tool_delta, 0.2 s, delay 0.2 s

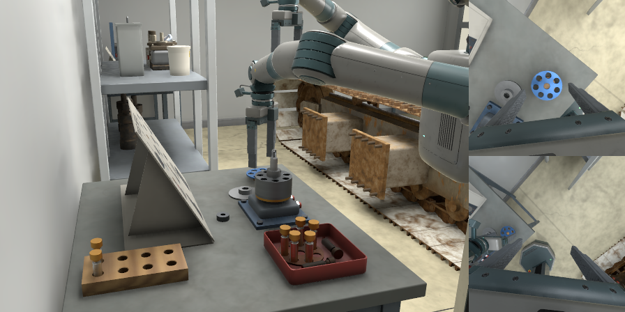R 175 137 1503, 0 100 0, 60 0 80, 128. L 81 402 1267, 0 100 -1, 50 1 87, 112. Base. Camera 470, 0 30 95, 100 1 0

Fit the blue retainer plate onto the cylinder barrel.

R500500500 L500500503500501500500 B500500500
